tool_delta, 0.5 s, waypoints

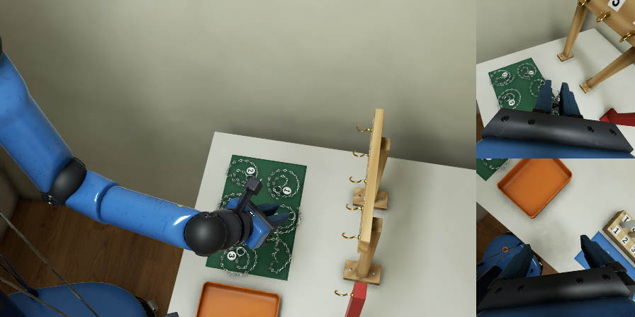R -173 1322 356, 37 92 11, 65 -18 -74, 94. L 37 1243 633, 59 64 49, 64 0 -77, 19. Camera 1422, -3 85 53, 100 3 0

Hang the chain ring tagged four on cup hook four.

R500500500 L611526440461501531498
